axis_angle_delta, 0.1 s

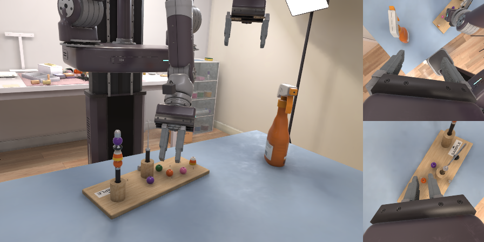R 475 -107 58, 47 -41 -78, -63 -77 2, 26. L 372 199 324, 28 -29 -92, -72 -69 0, 94. Base. Camera 971 -428 330, -78 55 -30, 56 83 6

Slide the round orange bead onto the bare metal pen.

right position: 0.1 0.0 -0.2; rotation: 0.32 -0.51 0.80 0.2
left position: 0.0 0.0 0.0; rotation: 0.95 -0.24 -0.20 0.1
